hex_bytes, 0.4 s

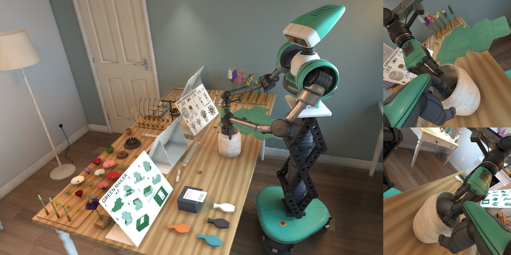R 174 996 1695, -1 100 -1, -6 -1 -100, 29, tips 15 25 124, 23 69 125, 6 69 125, -10 40 66, -21 39 60. L 167 996 1571, 0 100 0, -8 0 -100, 28, tips 15 -25 124, 24 -68 126, 7 -68 125, -10 -40 66, -21 -39 60. Base. Camera 1152, -4 50 87, 100 9 0

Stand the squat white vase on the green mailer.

7FE80180B800800800CCD7FE8428007F97DB8038007BF800800800800800800800800800800800800800D3F7FF7B180080185A80080083C7FF800800800800800800800800800
